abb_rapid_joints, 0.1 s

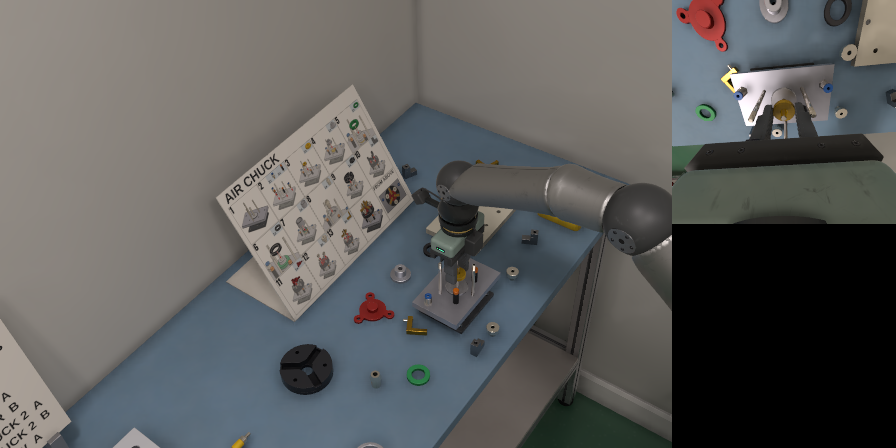R joints -21 40 -11 79 9 62 -12, 627 148 97, -1 0 -100, 34 -94 0, 31. Torso joints 495. Base. Camera -197 790 1256, 64 -31 -70, -51 -85 -9
MoveAbsJ [-21.2,40.5,-11.5,78.9,8.7,61.8,-11.6], vmax, fine, tool0;
g_MoveTo 30.9;
Set_torso [494.6];
Set_base [0.0,0.0,0.0];

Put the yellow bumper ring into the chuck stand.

MoveAbsJ [-21.1,41.6,-11.2,79.9,8.8,59.7,-11.7], vmax, fine, tool0;
g_MoveTo 19.7;
Set_base [-0.1,0.2,0.0];
